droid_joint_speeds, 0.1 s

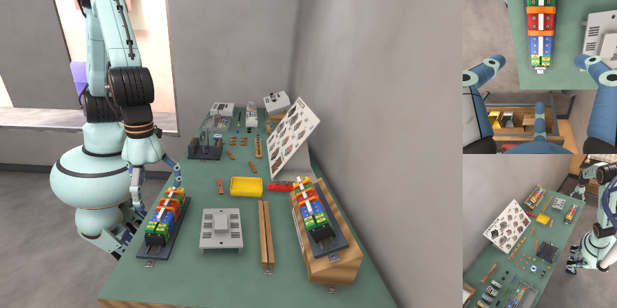R joints 60 16 113 11 49 -28, 213 -369 998, 1 2 -100, 78 -63 -1, 110, tips 0 -63 146, 54 32 146, -54 31 146. Torso joints 272. Base. Camera 369 -856 1328, 8 90 -44, 100 -8 1

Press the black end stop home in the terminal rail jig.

[-0.06, -0.16, 0.10, -0.07, -0.03, 0.11, 0.22, 0.000, 0.000, 0.000, 0.000, 0.000, 0.000, 0.000, 0.000, 0.000, 0.000, 0.000, 0.000, 0.00]
